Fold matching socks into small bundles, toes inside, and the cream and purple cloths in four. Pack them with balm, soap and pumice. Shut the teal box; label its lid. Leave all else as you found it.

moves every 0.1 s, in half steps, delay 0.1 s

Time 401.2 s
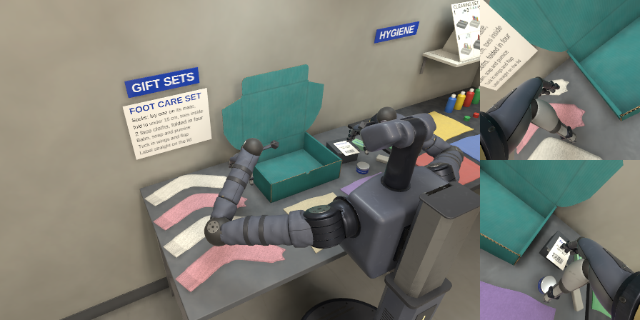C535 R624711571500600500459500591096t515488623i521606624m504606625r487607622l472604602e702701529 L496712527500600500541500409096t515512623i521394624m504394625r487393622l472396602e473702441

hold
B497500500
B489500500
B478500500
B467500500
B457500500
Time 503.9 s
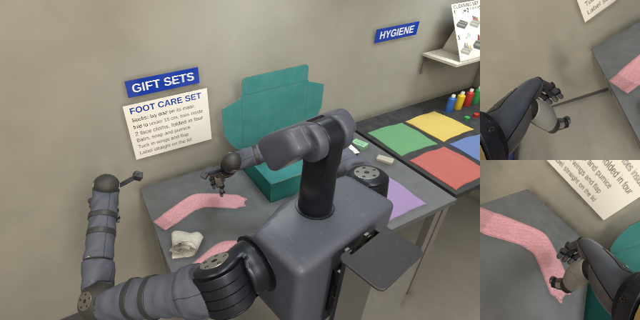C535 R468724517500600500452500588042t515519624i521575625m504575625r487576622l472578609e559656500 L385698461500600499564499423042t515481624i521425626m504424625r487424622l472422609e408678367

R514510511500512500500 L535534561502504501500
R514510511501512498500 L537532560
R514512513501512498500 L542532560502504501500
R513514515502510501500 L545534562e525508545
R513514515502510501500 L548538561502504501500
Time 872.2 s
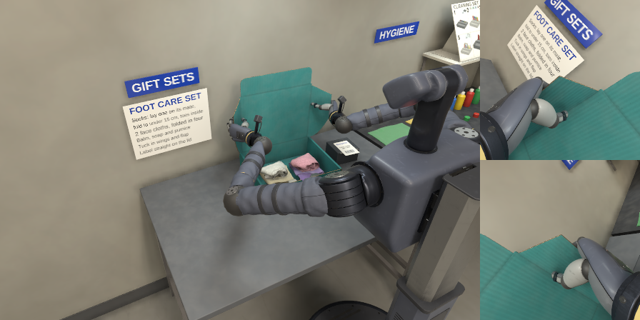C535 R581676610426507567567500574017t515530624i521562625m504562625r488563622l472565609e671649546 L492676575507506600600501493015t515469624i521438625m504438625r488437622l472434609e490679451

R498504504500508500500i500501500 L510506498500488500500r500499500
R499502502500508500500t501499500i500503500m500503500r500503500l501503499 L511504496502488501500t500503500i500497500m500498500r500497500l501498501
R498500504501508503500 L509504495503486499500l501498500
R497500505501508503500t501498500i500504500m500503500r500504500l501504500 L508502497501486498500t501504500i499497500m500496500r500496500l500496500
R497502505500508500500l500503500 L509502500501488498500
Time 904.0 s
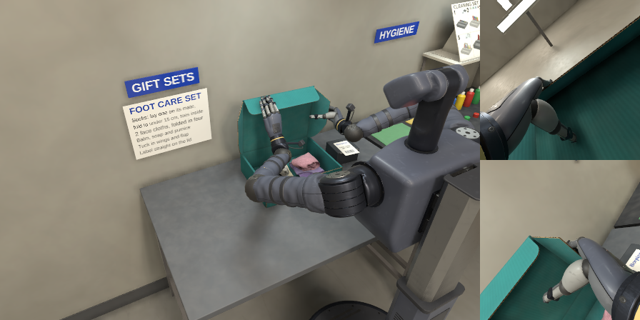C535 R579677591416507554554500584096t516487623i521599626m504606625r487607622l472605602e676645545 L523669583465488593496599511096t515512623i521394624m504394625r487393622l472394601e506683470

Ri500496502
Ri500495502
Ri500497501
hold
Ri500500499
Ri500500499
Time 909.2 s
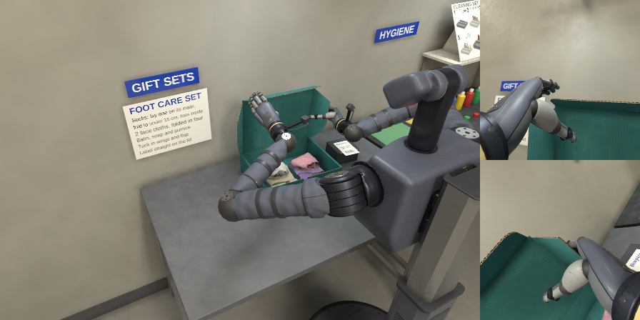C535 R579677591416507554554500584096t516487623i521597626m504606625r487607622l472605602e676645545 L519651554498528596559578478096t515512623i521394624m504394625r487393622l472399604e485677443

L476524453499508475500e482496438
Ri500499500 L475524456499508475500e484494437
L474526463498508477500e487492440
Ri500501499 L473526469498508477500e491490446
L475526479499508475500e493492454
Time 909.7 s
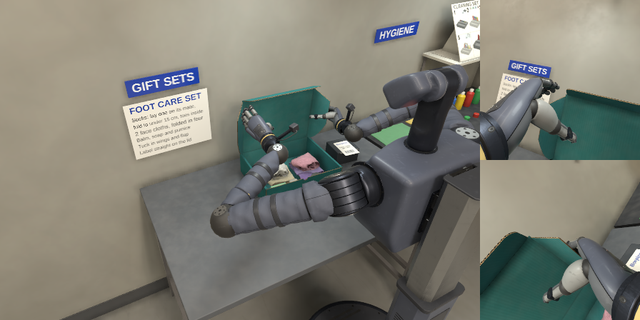C535 R579677591416507554554500584096t516487623i521597626m504606625r487607622l472605602e676645545 L512658542513528595573562472096t515512623i521394624m504394625r487393622l472399604e481676426

L476522486501508476500e496492462
L473524491498508477500
L472524493498508477500
Ri500498501 L471526495498506477500
Ri500497501 L473526496499506475500
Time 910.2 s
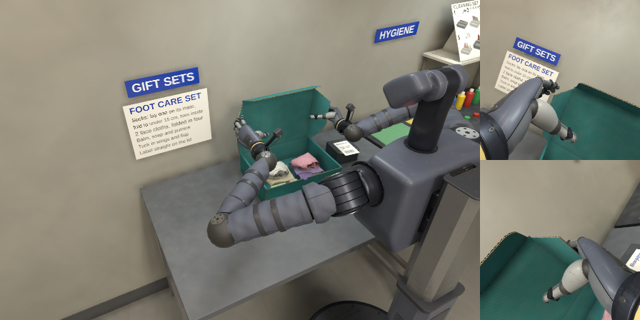C535 R579677591416507554554500584096t516487623i521598626m504606625r487607622l472605602e676645545 L505665539526525593583543465096t515512623i521394624m504394625r487393622l472399604e479673415

L474524498499508475500
Ri499497501 L478524500498508477500
Ri499497501 L480526504498508477500e506516487
L485524508500508478500e512528495
Ri500498500 L488524512499504484500e510526503
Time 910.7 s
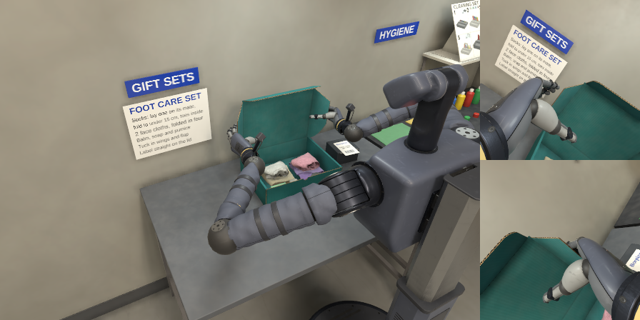C535 R579677591416507554554500584096t516487623i520597627m504606625r487607622l472605602e676645545 L500672539538518591588522458096t515512623i521394624m504394625r487393622l472399604e480675410

Ri500499500 L491522518500502491500e510526512
Ri501500500 L494518526e513532520
L494516530e515534528
L493516532e512526530
L495514533e509518531
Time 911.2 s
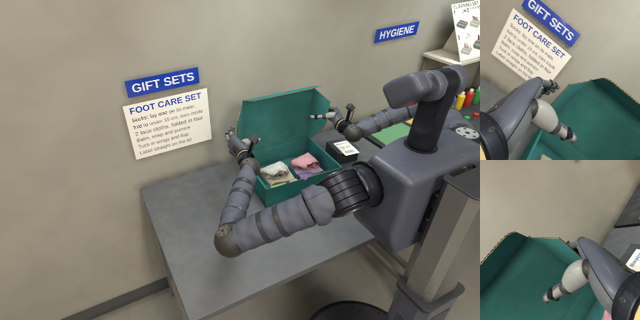C535 R579677591416507554554500584096t516487623i521597626m504606625r487607622l472605602e676645545 L497677546541516590589517457096t515512623i521394624m504394625r487393622l472399604e483683414

Ri499500500 L497510534e508514533
L496508531e507510530
L498508528e507508526
L499508524e506508523
Ri501501499 L500506518e505506518
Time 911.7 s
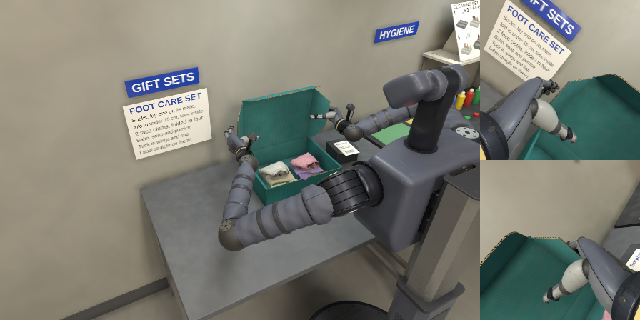C535 R579677591416507554554500584096t516487623i520598626m504606625r487607622l472605602e676645545 L497680555541516590588517457096t515512623i521394624m504394625r487393622l472399604e486687422

L500504513e503504512
Le502502505
Ri500498501
Ri500496502
Ri500495502
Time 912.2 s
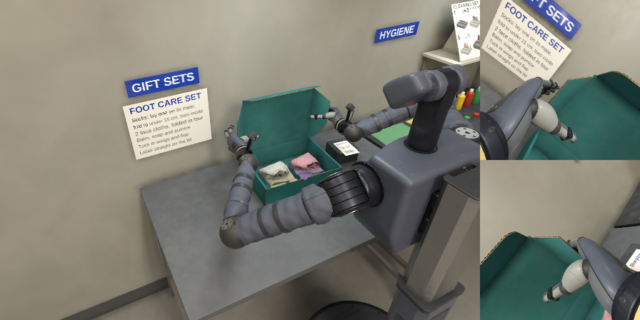C535 R579677591416507554554500584096t516487623i521599626m504606625r487607622l472605602e676645545 L496680557541516590589517457096t515512623i521394624m504394625r487393622l472399604e487688425

Ri500498500
Ri500500499
Ri500502499
Ri499500500
Ri499500500
Ri499499500
Ri500498501
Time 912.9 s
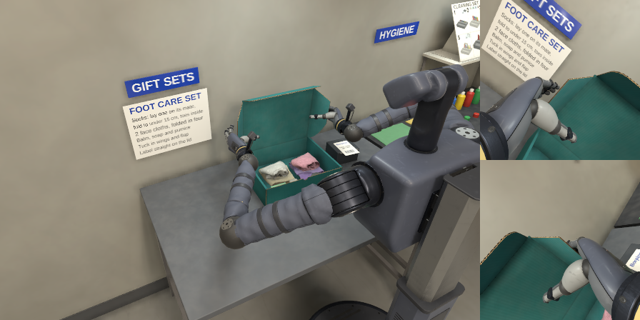C535 R579677591416507554554500584096t516487623i520598626m504606625r487607622l472605602e676645545 L497680557541516590589517457096t515512623i521394624m504394625r487393622l472399604e487688425

Ri500497501
hold
Ri500498500
Ri500499500
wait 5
Ri501498501
hold
hold
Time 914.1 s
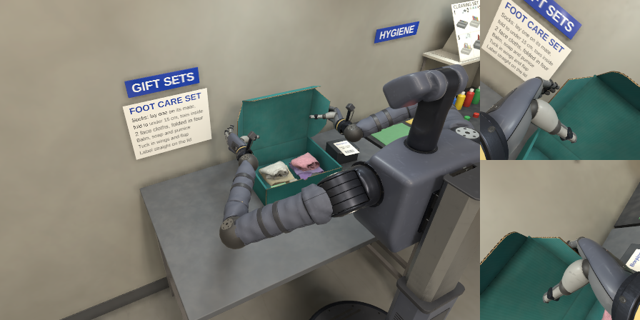C535 R579677591416507554554500584096t516487623i521597626m504606625r487607622l472605602e676645545 L496680557541516590589517457096t515512623i521394624m504394625r487393622l472399604e487688425

Ri500499500
Ri500500499
Ri500501499
hold
hold
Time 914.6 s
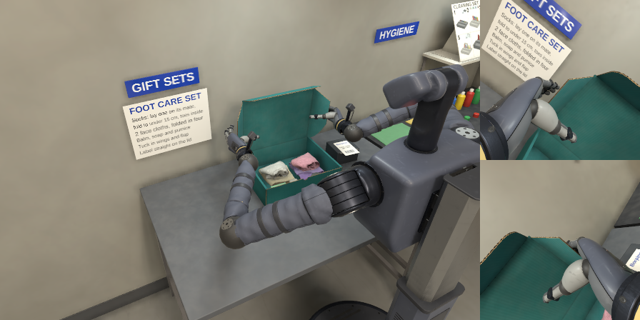C535 R579677591416507554554500584096t516487623i521598626m504606625r487607622l472605602e676645545 L496680557541516590589517457096t515512623i521394624m504394625r487393622l472399604e487688425

hold
Ri499498501
hold
Ri499497501
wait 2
Ri500498500
hold
Ri500499500
Ri500498501
Ri500497501
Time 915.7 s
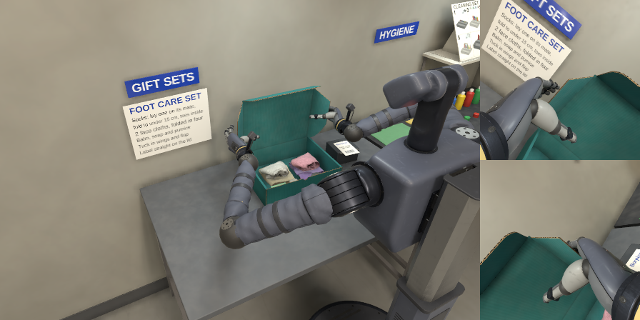C535 R579677591416507554554500584096t516487623i520597626m504606625r487607622l472605602e676645545 L497680557541516590589517457096t515512623i521394624m504394625r487393622l472399604e487688425

Ri501498500
Ri501499500
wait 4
Ri500499500
hold
Ri499498500
hold
hold
Ri500498501
hold
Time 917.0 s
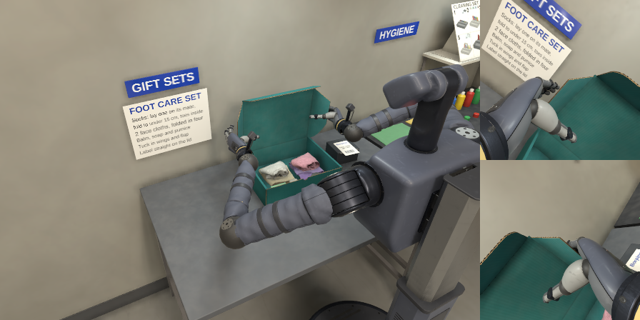C535 R579677591416507554554500584096t516487623i520597626m504606625r487607622l472605602e676645545 L496680557541516590589517457096t515512623i521394624m504394625r487393622l472399604e487688425

Ri500497501
hold
Ri500498500
hold
Ri500499500
Ri500498501
hold
Ri501498500
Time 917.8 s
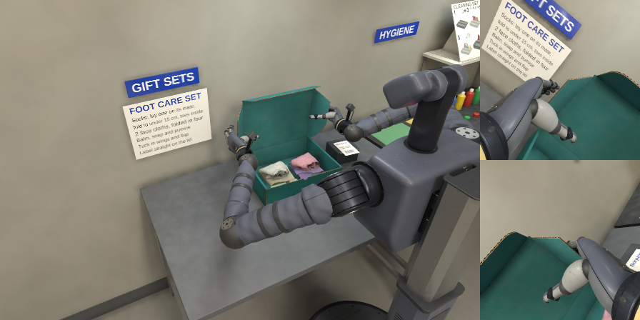C535 R579677591416507554554500584096t516487623i520597626m504606625r487607622l472605602e676645545 L496680557541516590589517457096t515512623i521394624m504394625r487393622l472399604e487688425

Ri501499500
Ri501501499
hold
Ri500499500
hold
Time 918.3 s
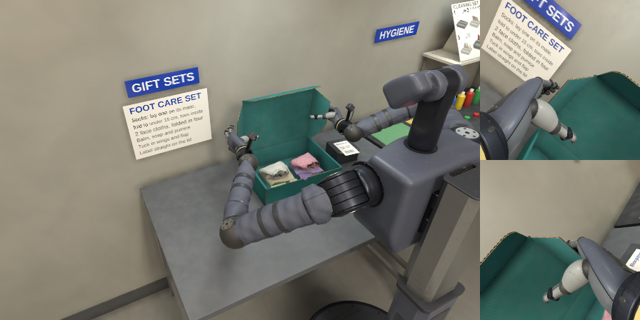C535 R579677591416507554554500584096t516487623i521598626m504606625r487607622l472605602e676645545 L496680557541516590589517457096t515512623i521394624m504394625r487393622l472399604e487688425

hold
Ri499498501
Ri499497501
hold
hold
hold
hold
Ri500499500
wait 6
L502498501
R500500500501500498500 L504498502
R501502498502498496500 L505498503498500499500
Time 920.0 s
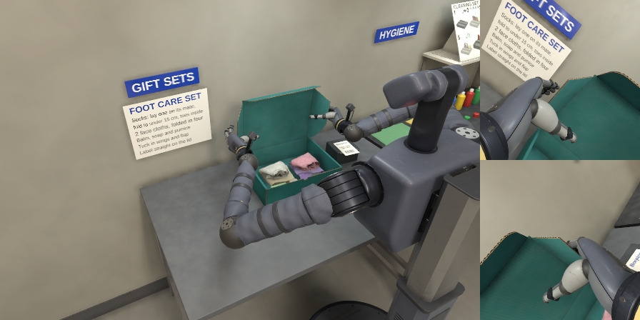C535 R579677591416507554554500584096t516487623i521597626m504606625r487607622l472605602e676645545 L497680557541516590589517457096t515512623i521394624m504394625r487393622l472399604e487688425

R501502498502498496500 L508500502
R501504498503498495500i500498501 L510500503
R500504496505498494500 L512498503
R500504496505498494500i500498500 L513498504
R500504496504496493500 L514498503
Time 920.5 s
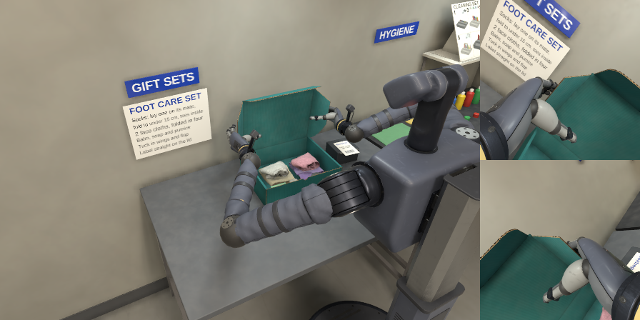C535 R579678591416509553553495585096t516487623i521597627m504606625r487607622l472605602e677645545 L499680558541517590589516457096t515512623i521394624m504394625r487393622l472399604e487688427

R500504496504496493500i500499500 L514498503
R500504496505496494500 L514498503
R500504496505496494500i500497501 L513498502
R499504497504496493500i500497501 L513498502497498501500
R497502496504496493500 L513500502
